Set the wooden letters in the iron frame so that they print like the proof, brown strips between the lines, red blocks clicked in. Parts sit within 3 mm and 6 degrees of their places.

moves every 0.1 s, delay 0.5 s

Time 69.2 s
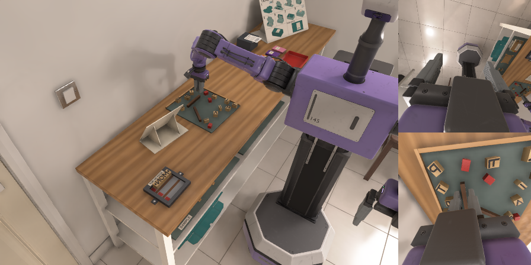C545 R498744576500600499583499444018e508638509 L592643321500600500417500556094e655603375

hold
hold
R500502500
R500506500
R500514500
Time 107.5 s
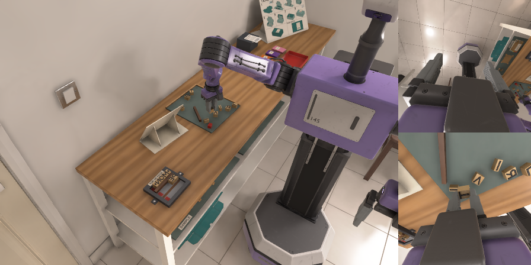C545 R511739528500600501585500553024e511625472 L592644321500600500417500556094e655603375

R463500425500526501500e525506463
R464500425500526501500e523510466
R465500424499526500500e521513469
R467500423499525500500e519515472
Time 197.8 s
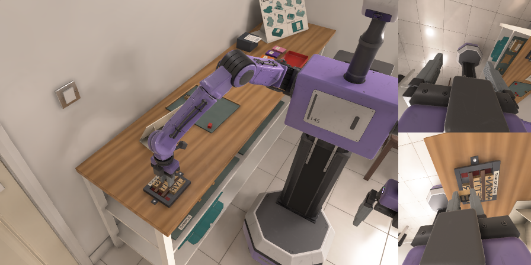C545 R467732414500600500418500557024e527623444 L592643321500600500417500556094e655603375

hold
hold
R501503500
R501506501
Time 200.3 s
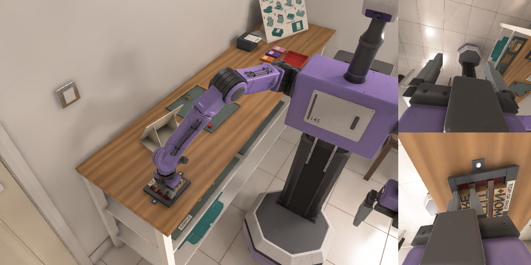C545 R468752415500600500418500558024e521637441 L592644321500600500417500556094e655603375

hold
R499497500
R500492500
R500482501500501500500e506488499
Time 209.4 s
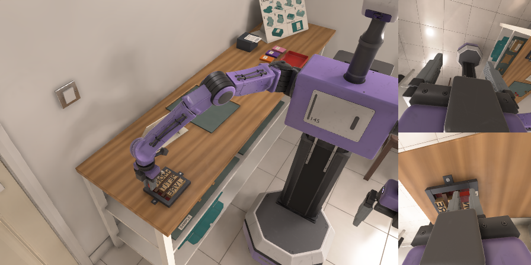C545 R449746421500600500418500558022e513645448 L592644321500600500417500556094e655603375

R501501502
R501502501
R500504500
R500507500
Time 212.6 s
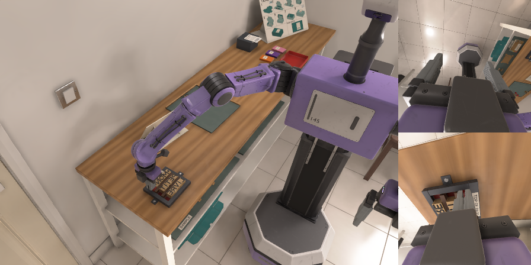C545 R449749422500600500418500558005e513646448 L592644321500600500417500556094e655603375

R500510500
R501508500
R501511500
R500513500
R500513500
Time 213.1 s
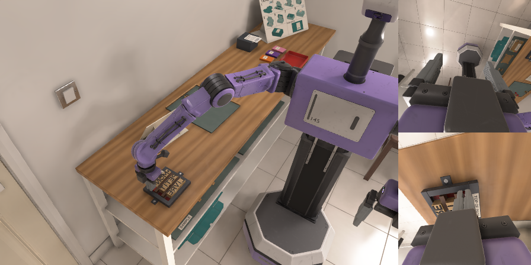C545 R449750422500600500418500558005e513647448 L592644321500600500417500556094e655603375

hold
hold
hold
R500509500
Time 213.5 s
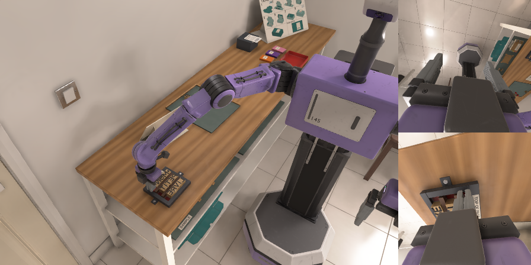C545 R449751422499600500418500558005e512648448 L593643321500600500417500556094e655603375

R500503500
R501490500
R501474502500502500500
R504461508500507500500
R508455518500515500525
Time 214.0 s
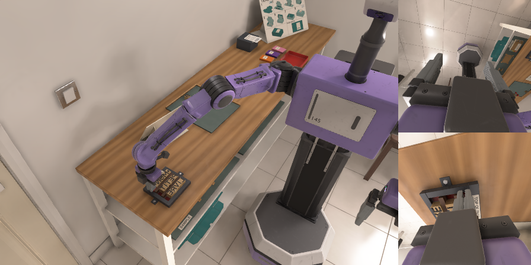C545 R449751422500600500418500558005e512649448 L593643321500600500417500556094e655603375

R515456532500527500500e516450506
R519458545500538500500
R524459557500547500500
R527459566500552500500
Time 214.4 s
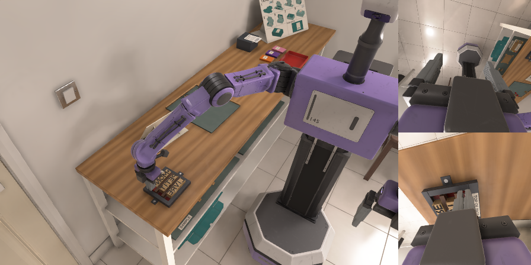C545 R449747422500600500419500559005e513646448 L592644321500600500417500556094e655603375

R530460571500555499500
R532463573500556499500e529459514
R532468575500556499500
R532473576501556499500
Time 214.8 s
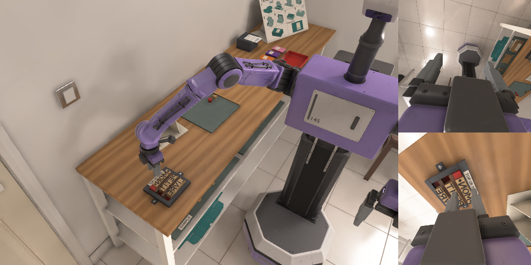C545 R454733433500600500441500581030e518629450 L593643321500600500417500556094e655603375

R532478577501556499500
R533482578501556499500
R534488579500556500500
R534493579500556500500e502493512
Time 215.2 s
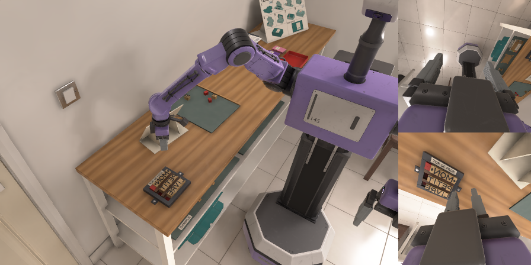C545 R463720456499600499500501600030e527612456 L593643321500600500417500556094e655603375

R534500580500557500500
R533505580501557499500
R533511579501556499500
R533516579501556499500
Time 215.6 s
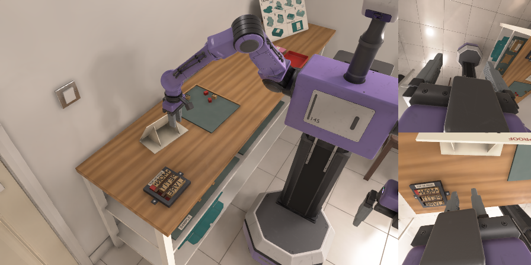C545 R474712482500600500560500580030e534603461 L592644321500600500417500556094e655603375

R533522578501556500500
R533527577501556500500
R532532576501556500500e467527545
R531535574501556499500
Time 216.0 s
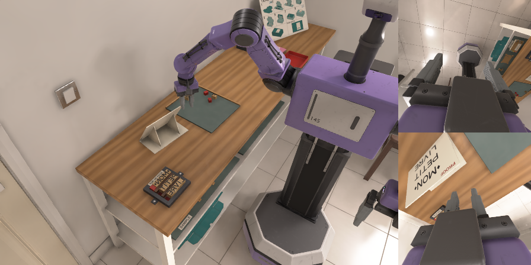C545 R485712508500600499596501527030e533601466 L593643321500600500417500556094e655603375

R530539572501555499500
R529543569501554500500
R526549561501549500500
R522551551501542500500
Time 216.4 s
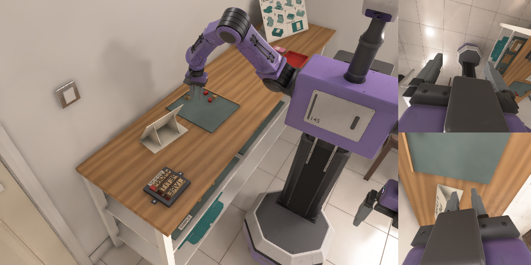C545 R495719533500600499593500464030e525605478 L593643321500600500417500556094e655603375

R515541536502529500500
R509526521502518500500
R504511510
R502504504
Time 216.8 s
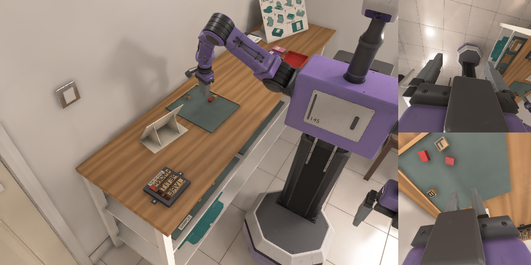C545 R505733557500600499554499416030e515617496 L592644321500600500417500556094e655603375

hold
R500500501
hold
hold
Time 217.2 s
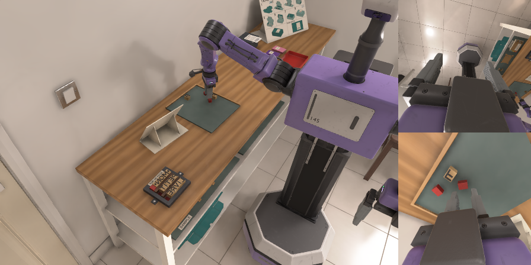C545 R510745568500600500524500403030e511629510 L592643321500600500417500556094e655603375

R500503500
R500507500500499500500
R500513500
R500517500
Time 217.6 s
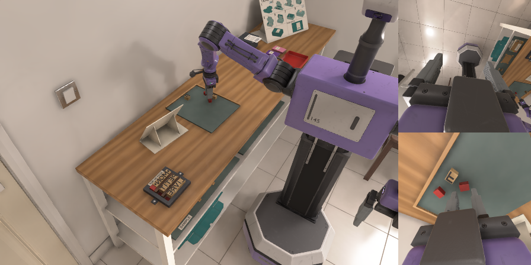C545 R510746569500600500522500402030e511630511 L593643321500600500417500556094e655603375

R500516500
R500511500
R500506500
hold
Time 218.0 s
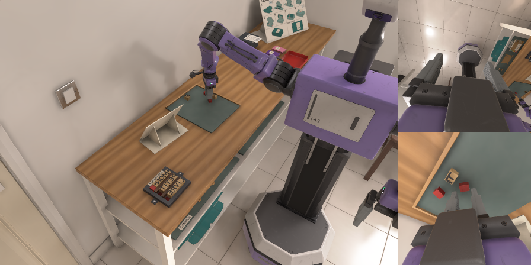C545 R510747569500600500523500403030e511630511 L593644321500600500417500556094e655603375

hold
hold
R500500500500500500485
hold
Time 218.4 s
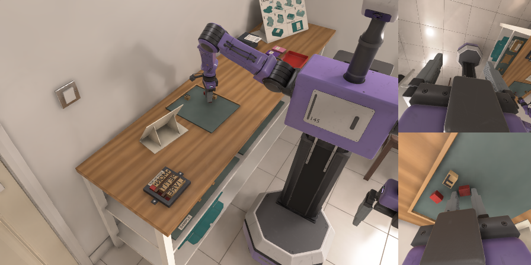C545 R510752569500600500523500403030e511633513 L592643321500600500417500556094e655603375

hold
hold
hold
R500500500500500500504
hold
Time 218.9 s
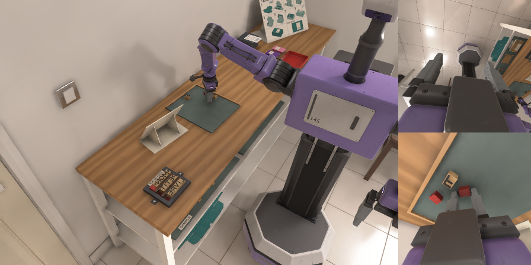C545 R510752569500600500523500403022e511634514 L592643321500600500417500556094e655603375

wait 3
R501494500
R501488500
R500475498
R498465494500499500500
R494461483500497500500
R489465469499495500500
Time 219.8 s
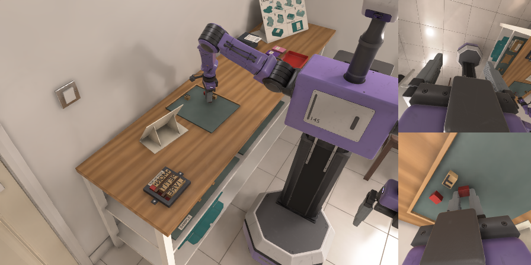C545 R510752569500600500523500403022e511634514 L592644321500600500417500556094e655603375

R483471451499493500500
R478474437499492500500
R474477426500490499500
R472479421500489499500e514476436
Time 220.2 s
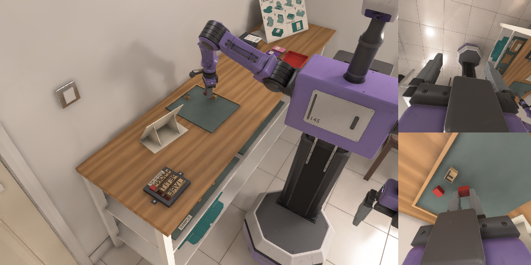C545 R510744568500600501524501403022e511630510 L592643321500600500417500556094e655603375

R472481419500489499500e517481436
R472484419499489500500e521485439
R472487418499489500500
R472490418499489500500
